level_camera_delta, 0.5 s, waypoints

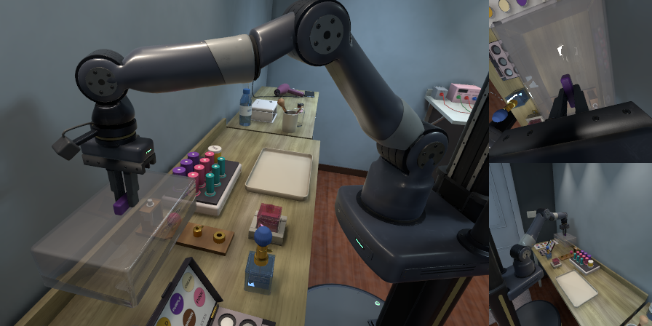R -207 324 443, -1 100 0, -98 -1 22, 16. Base. Camera 1344, 2 48 88, 100 -4 0

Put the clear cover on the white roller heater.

R549487691500501500492 B500500500
